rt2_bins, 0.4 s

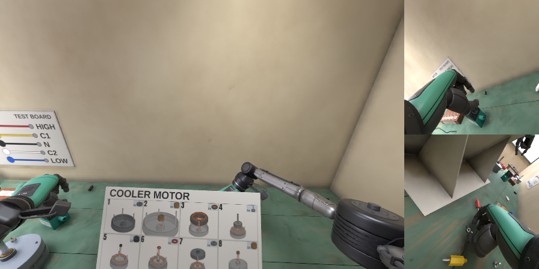R 561 -149 831, 0 2 -100, -21 98 2, 12, tips 17 28 106, 17 66 108, 6 43 74, -10 40 66, -22 39 59. L 516 378 1031, 55 14 -82, -79 -21 -57, 9, tips 15 -29 125, 15 -63 125, 6 -44 74, -10 -40 66, -21 -39 60. Base. Camera 136 -9 1369, 93 -9 -37, -9 -100 1

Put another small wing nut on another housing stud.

0 128 128 117 128 128 128 221 128 128 128 128 128 128 128 128 128 128 128 128 128 128 128 128 128 128 128 128 128 230 128 128 128 128 128 128 128 128 128 128 128 128 128 128 128 128 128 128
